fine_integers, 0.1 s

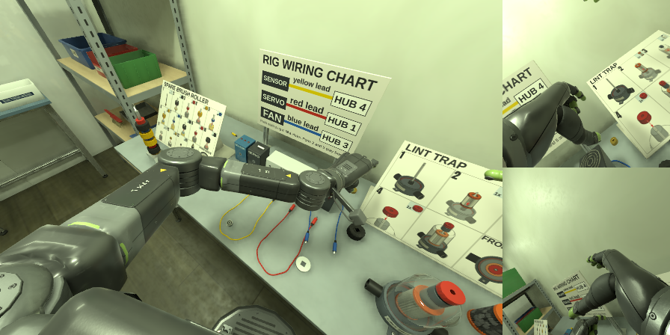R 411 -299 437, 46 89 0, 82 -42 39, 96, tips 15 -12 123, 21 106 124, 4 106 125, -13 107 122, -28 104 102. L 512 -175 216, 51 -46 -73, -57 45 -69, 51, tips 15 -1 124, 15 -92 125, 7 -44 74, -10 -40 66, -21 -39 60. Base. Head 17 46. Camera 69 22 631, 67 21 -72, 30 -95 0
41107,-29932,43745,-14191,-13177,-18193,9600,1498,-1196,12309,2111,10564,12424,397,10617,12530,-1253,10667,12163,-2812,10436,10223,51214,-17521,21559,-11524,24181,-9821,5145,1501,-128,12445,1471,-9197,12535,652,-4351,7390,-964,-4036,6610,-2137,-3914,5974,0,0,0,3014,7979

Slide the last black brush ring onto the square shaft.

41113,-29931,43735,-14188,-13200,-18198,9600,1493,-1193,12310,2112,10562,12425,393,10616,12531,-1256,10666,12164,-2814,10435,10224,48730,-19027,17997,-16890,24545,-9740,5116,1469,-167,12435,1473,-9193,12531,653,-4384,7365,-965,-4040,6616,-2106,-3914,5915,-2,-16,1,3006,7984
